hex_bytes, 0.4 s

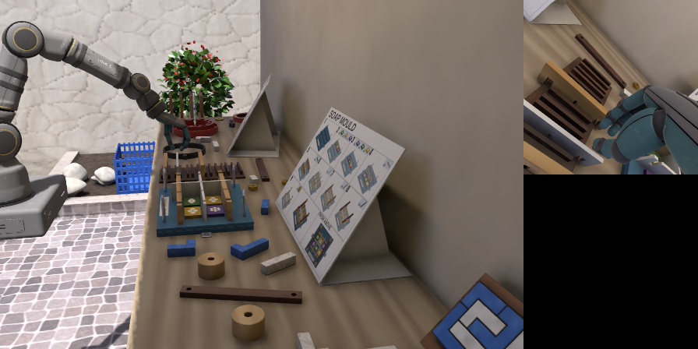R -262 381 1412, 0 100 0, 100 0 8, 13, tips 13 27 104, 17 52 106, 3 53 105. Base. Camera 490, 0 32 95, 100 0 0

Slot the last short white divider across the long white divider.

86A7E48038137FB752D4E800800800800800800800800800800800800
